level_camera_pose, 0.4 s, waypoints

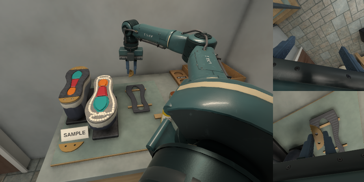R -26 339 619, -1 100 0, 100 1 -3, 24. L -508 178 -84, 0 100 0, -56 0 -83, 110. Base. Head -56 37. Camera 470, 0 60 80, 100 0 0
R493585405499600500600501497024 L373545229500600500444500417110 B500500500 E500500

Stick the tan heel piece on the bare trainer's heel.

R483575397499600500581501558022
